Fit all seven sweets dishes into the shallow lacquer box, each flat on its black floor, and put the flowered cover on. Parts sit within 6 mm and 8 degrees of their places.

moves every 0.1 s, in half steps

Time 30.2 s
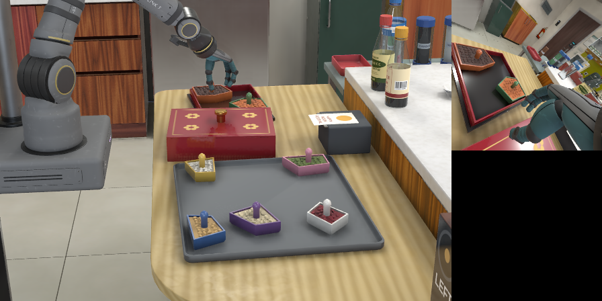C522 R494650729500600504584498554041t513512605i520565606m505565605e417561680

R521502335496558502500
R521502335498558502500
R520500333498556502500
R522500333498556502500e480494493
R523500335496556502500
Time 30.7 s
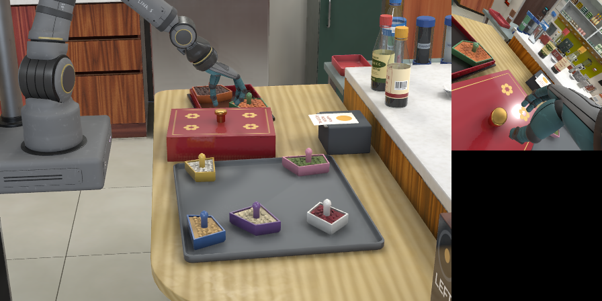C522 R498650695500600503599500516041t513512605i520565606m505565605e411557674

R523500335498556500500
R523500335498556500500
R522500333498558500500
R523500335496558502500
R523500337496556502500
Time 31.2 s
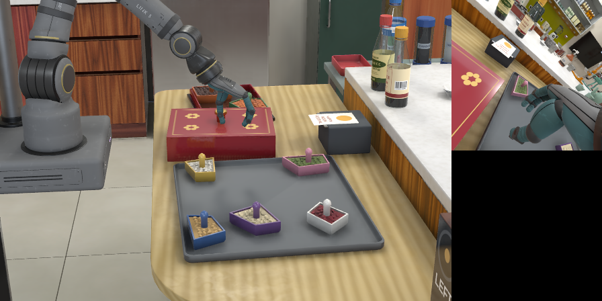C522 R502650662500600502597501476041t513512605i520565606m505565605e412558674

R523498337496556500500
R521500335498556500500
R521500337498556500500
R519500337498556500500
R521500337498556500500
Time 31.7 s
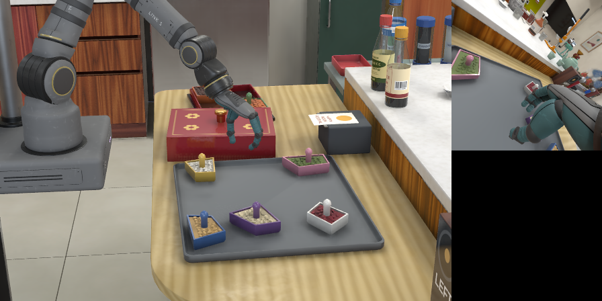C522 R507650628500600501580501440041t513512605i520565606m505565605e424563676

R521500337498556500500
R521502339498556500500e597562484
R519512345498552500500e597570476
R516524359498548500500
R511546397498534500500
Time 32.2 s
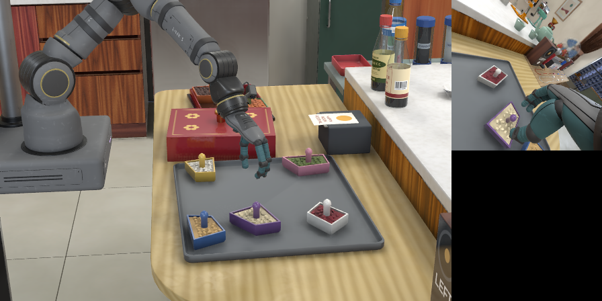C522 R511652596500600501552501414041t513512605i520565606m505565605e444575671

R507560436498522500500
R503558472
R502546490
R500526498
hold
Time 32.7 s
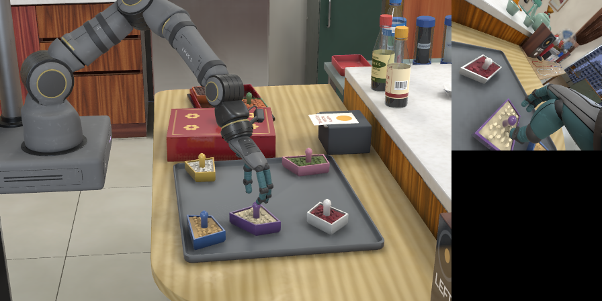C522 R511662590500600500546500411041t513512605i520565606m505565605e451583667

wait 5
R500500502
hold
hold
hold
R502510500t500505500i500496500m500497500
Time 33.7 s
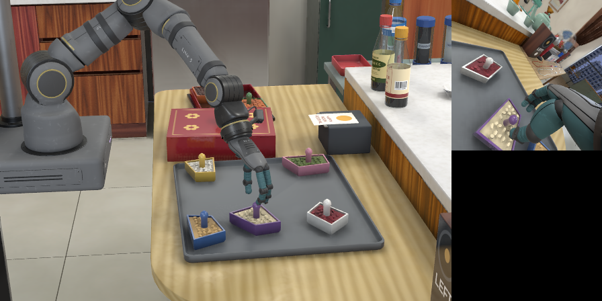C522 R511662591500600500546500411041t513512605i520565606m505565605e451582668

R504520498t500507500i500494500m500495500
R504532498t500508500m500495500
R504536498t500507500i500494500m500495500
R504532500t500506500i500494500m500495500
R502526500t500506500i500494500m500495500
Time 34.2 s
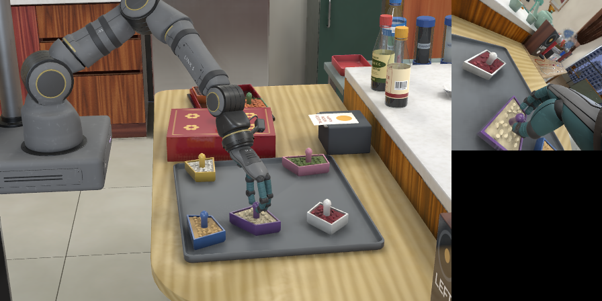C522 R512667591500600500546500411026t513521605i520558606m505559605e453585667

R500516500t500506500i500493500m500495500
Rt500506500i500493500m500495500
Rt500507500i500493500m500495500
Rt500507500i500493500m501495500
Rt500502499i500497499m501495500
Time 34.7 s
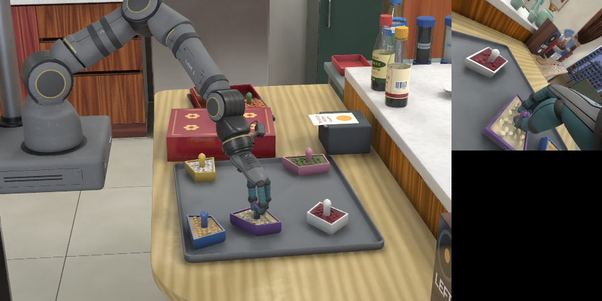C522 R512670591500600500546500411009t513529606i521549606m505551606e454586666

Ri499498499m500494500
Rt500508497i499495498m500498498
Rt501514496i499493498m499498498
Rt501513497i499494499
Rt501511497
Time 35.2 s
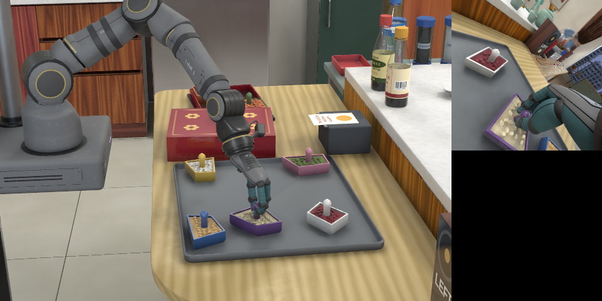C522 R512670591500600500546500411006t512530605i521547606m505550605e454586666

Ri498494498m500496498
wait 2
R500488498
R500472498t502510497
R500442500m500495498
R500414504
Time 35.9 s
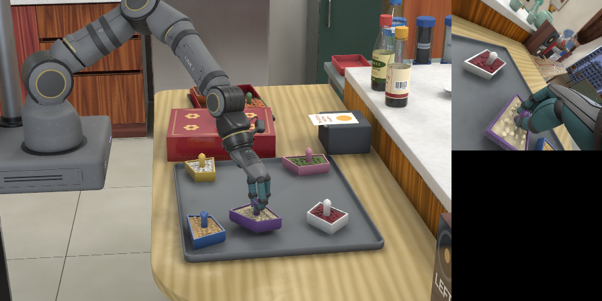C522 R512666591500600500546500411006t512530605i521547606m505551605e453584667

R499384518500492500500t502511497i498494498
R496372538500482500500t502512497i498493498m500494498
R489392577500464500500t502512496
R483426611500448500500e401418524
R480462637502434500500i498493497e392420513
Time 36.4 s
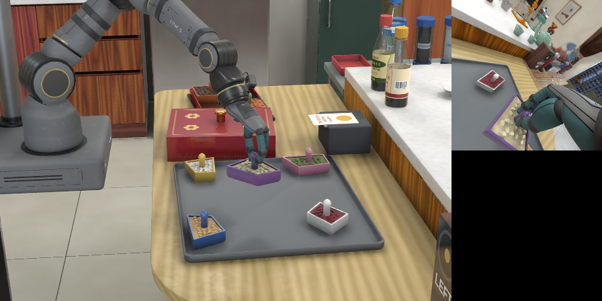C522 R511644601500600499560499420006t512531605i521547606m505551606e439571671

R479484647502430502500e392428497
R479496651502428502500
R479502653500428502500
R479502655500428500500
R479500653500428500500
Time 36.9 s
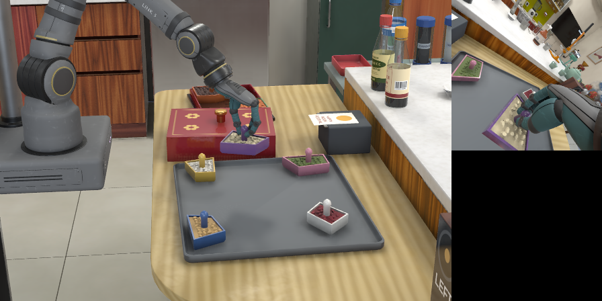C522 R506643632500600500591500459006t512531605i520546606m505551606e418558668

R479500653502428500500
R481498653502426500500
R481498653502426500500
R481498653500428500500
R479496653500428500500
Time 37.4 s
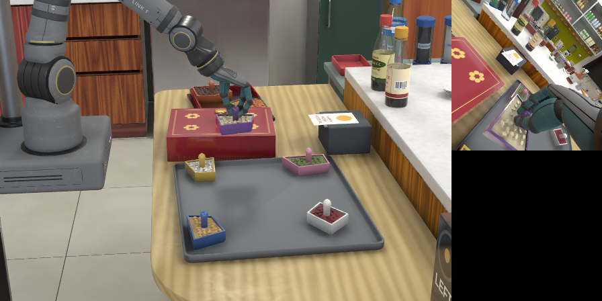C522 R502643664500600500599500510006t512531605i520546606m505551606e410554659

R479496653500428500500
R479496653502428502500
R481498653502428502500
R481498653502428502500t503512496i499495498m499493496
R481498653502428500500e528516553
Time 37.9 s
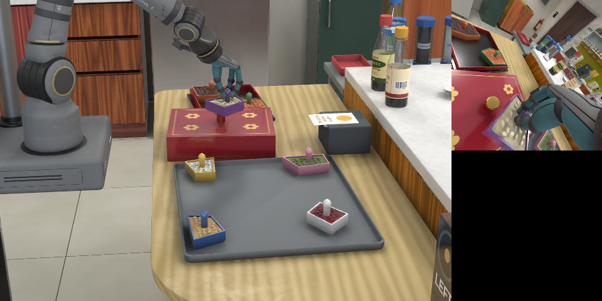C522 R498643695500600499582501558005t512531605i520546606m505551606e412555664

R479498653502428500500
R479500655502426500500
R481500653502428500500
R481500653502428502500
R481500653502428502500
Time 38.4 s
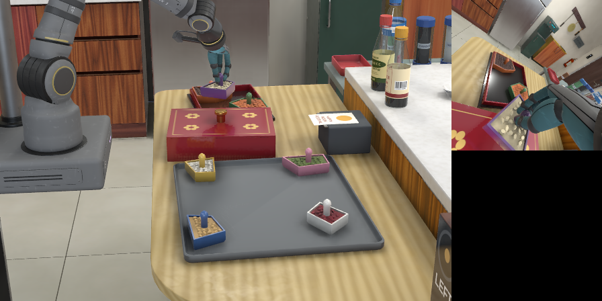C522 R493643727500600499542501591005t514531605i521547606m504550605e420561676

R479500653502428502500e551560574
R479502651502428500500e553574576
R481508649502430500500e558588577
R482532635502436500500t500511496i498494498e559602571
R485558613502446500500
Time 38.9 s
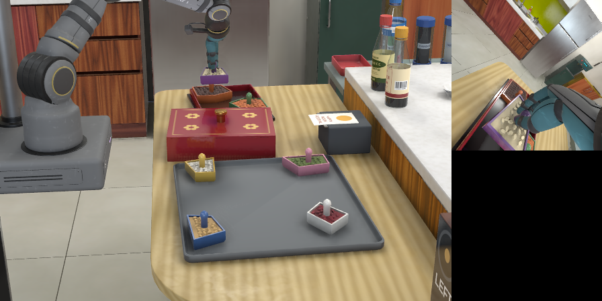C522 R489644759500600499492501600005t514531605i521547606m504550605e431576692

R489578575502464502500
R496582540502480502500
R499566514
R500546502
R500524498
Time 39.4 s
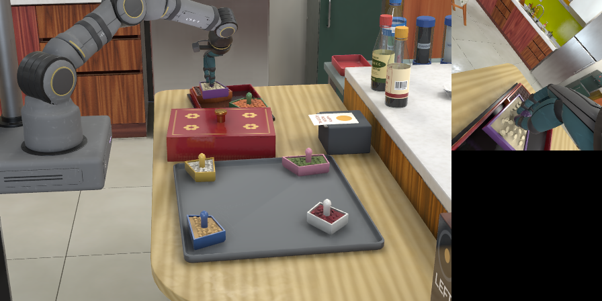C522 R488658769499600500476500597005t513531605i521546606m504550605e437590698

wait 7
R500496498
hold
hold
R500498498500496500500
R498500496500494500500
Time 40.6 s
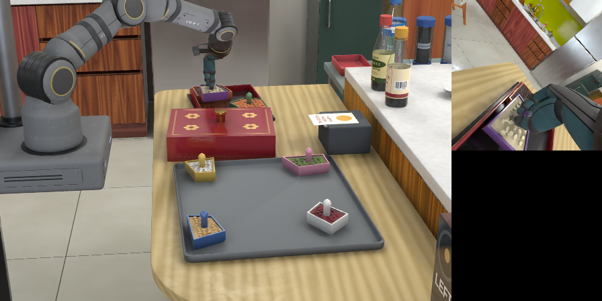C522 R488660769500600500476500597005t513531605i521546606m504550605e438591698

R496500494498490500500t499511496
R494502494498488502500
R496504496
R498508496
R500510498500498500500
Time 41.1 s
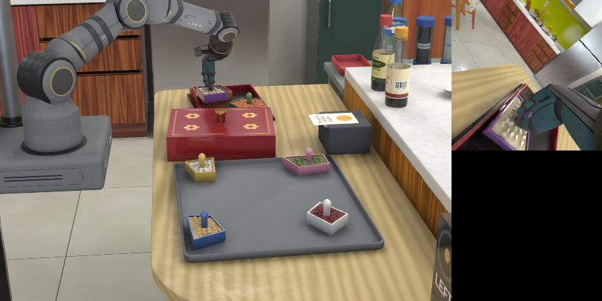C522 R487661768499600499470501595005t512531605i521546605m504550605e439593698

R500510498
R500510498
R500510498
R500512498t502512497
R500512498
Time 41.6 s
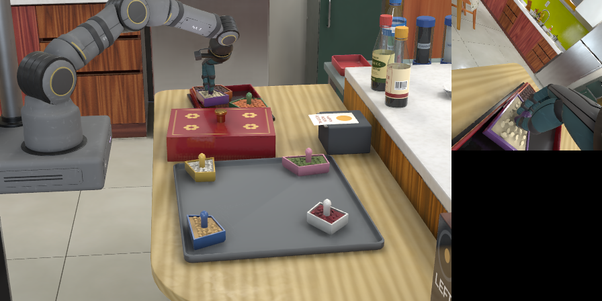C522 R487663768499600499469501595005t512531605i521546605m504550605e439594698

R500512498
R500510498
R500510498
R500510498
R500512498
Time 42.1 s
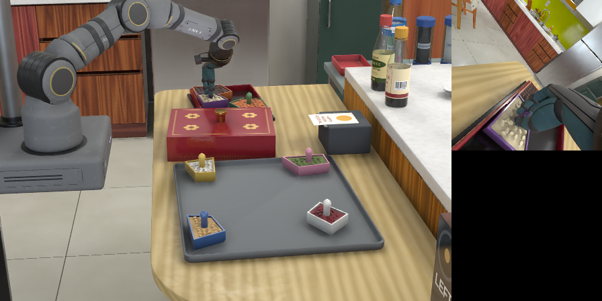C522 R487666768499600499469501595005t512531605i521546606m504550605e440595698

R500512498
R500510498
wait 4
R500498498t500509497i499496499m500495498
Rt500503499i500499499m500498499
R500496498t500499500i500501500m500501500
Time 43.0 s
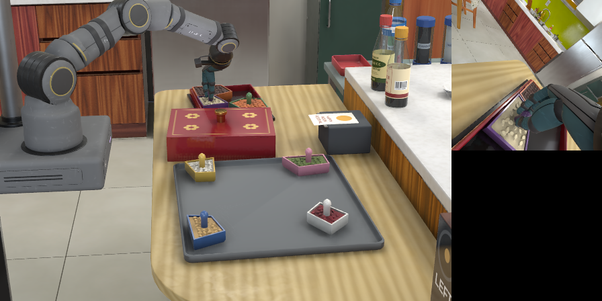C522 R487668768499600499469501595006t512530605i521546606m504550605e440595699

Rt500499500i500501500
Rt500498500i500502500m500502500
R500492498t500498500i500502500m500502500
R500482498t500493500i500507500m500506500
R502470496t500490499i499512500m500511500
R509452484500506500500t500486499i499516500m501516500
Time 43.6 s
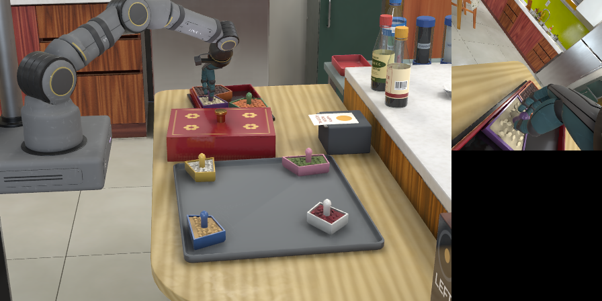C522 R487666768499600499469501595020t512523605i521554606m504557605e440594698

R522438463500516500500m501511500
R543446426500534500500m501505500e483432469
R561466391500550500500m500499500
R572486367500562500500
R577494354500568500500m500498500
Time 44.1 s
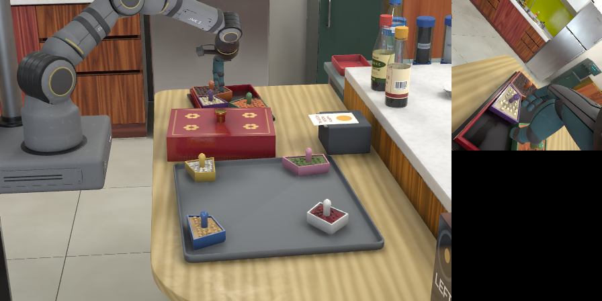C522 R495657753499600500494500600041t512513604i520566606m505567605e437582691

R575498350500570500500
R573498351498570498500e492460456
R571500351498568498500e492468462
R569500351498568498500e494474466
R567500349500568500500e501480468
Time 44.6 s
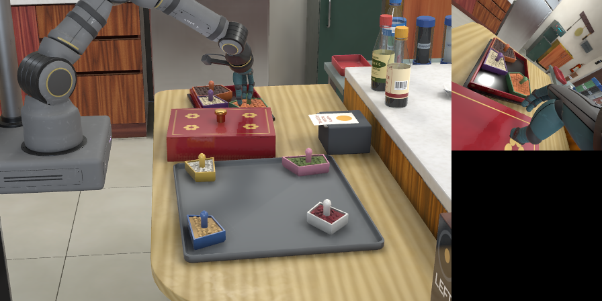C522 R511657722499600500542501591041t512513604i520566606m505566605e436573682

R565498347500570500500
R561498347500570500500
R559498347498570500500
R557500345498570500500
R555500345498570498500
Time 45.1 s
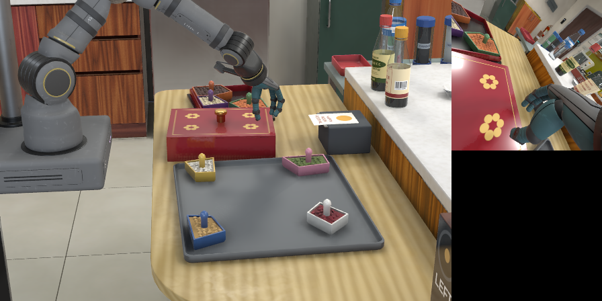C522 R524657691499600500581501559041t512513604i520566606m505566605e437571676

R553500345500570498500e520512491
R551500344500570498500
R549500342500570500500
R545500342498572500500
R543498342498572500500
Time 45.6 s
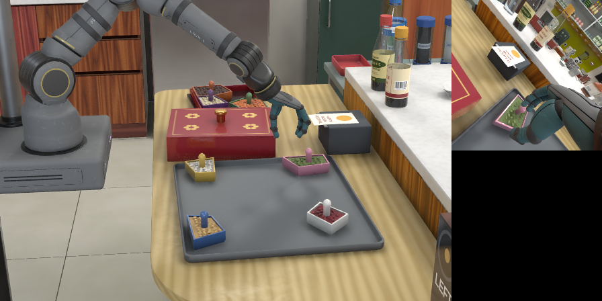C522 R534657658499600500599501512041t512513604i520566606m505566605e443575674

R541498342498572498500e544552498
R539498340500570498500e550562494
R535500340500570498500
R533500338500570498500
R531500340498572498500
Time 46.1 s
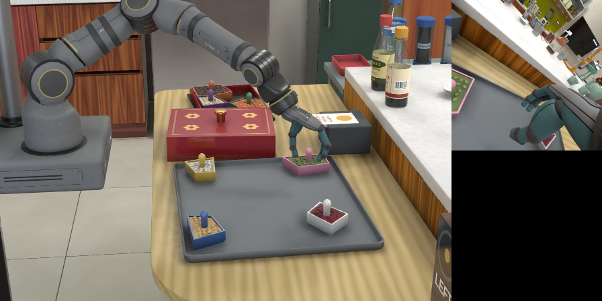C522 R542657625499600501593501462041t512513604i520566606m505566605e453587671

R527500343498570498500
R523502353498566500500
R518510375500556500500
R513518399500544498500
R507524436500530498500
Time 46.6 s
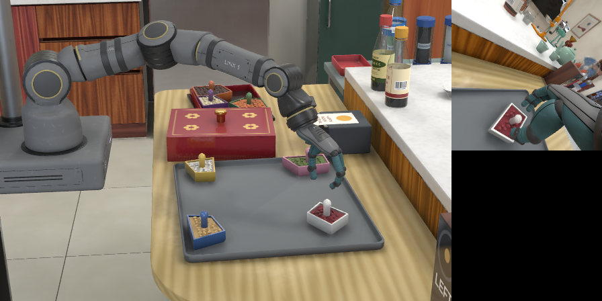C522 R547658598499600500570501428041t512513604i520566606m505566605e462604657

R504524464
R501518486
hold
hold
hold
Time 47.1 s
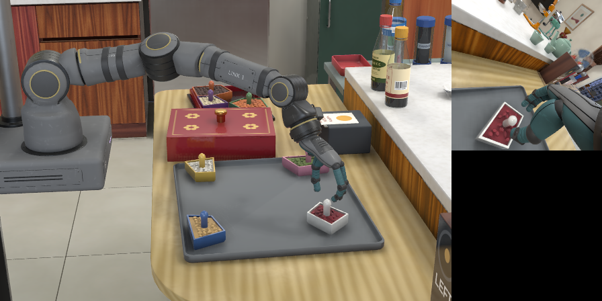C522 R547662592500600500562500422041t512513604i520566606m505566605e463608653

hold
hold
hold
R500500502
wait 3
R500510500t501503500i500496500m500497500
R502520500t501505500i500494500m500495500
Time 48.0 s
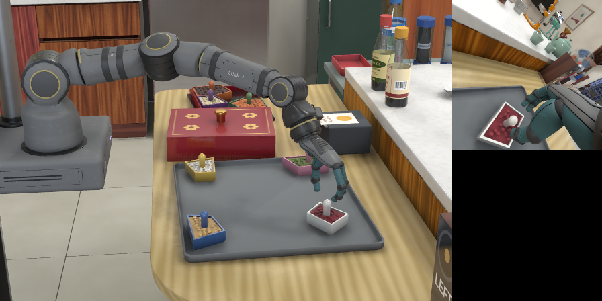C522 R547662592500600500562500422040t512513604i520565606m505565605e463608653

R502532500m500495500
R502536500t500504500i500494500m500495500
R500534500t500504500i500494500m500495500
R500526500t500504500i500494500m500495500
R500516498t500504500i500493500m500495500
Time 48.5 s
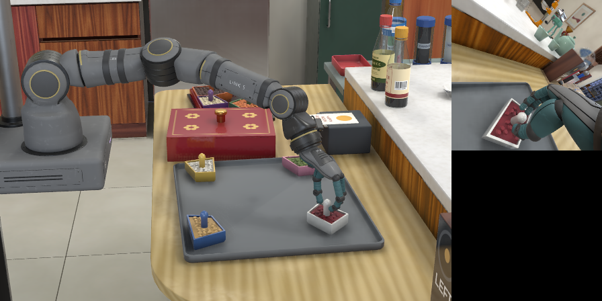C522 R548669592500600500562500422025t513519604i520556606m505557605e463611653

Rt500504500i500493500m500495500
Rt500504500i500493500m500495500
Rt500504500i500493499m500495500
Rt500504500i500493499m500495500
Rt500505500i500494500m500495500
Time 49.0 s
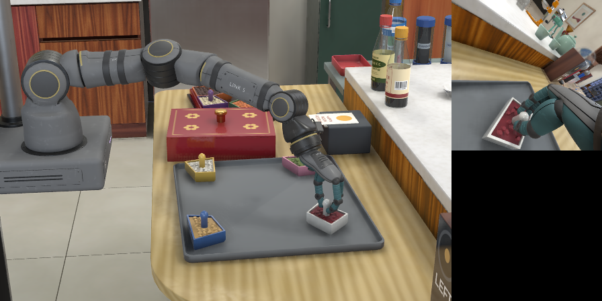C522 R548670592500600500562500422012t513524605i520546606m505550605e463612652

Rt499500500i500499500m500495500
Rm500495500
Rt500502499i499499499
Rt501508499i499495499m500499499
Rt501511497i499494498m500499498
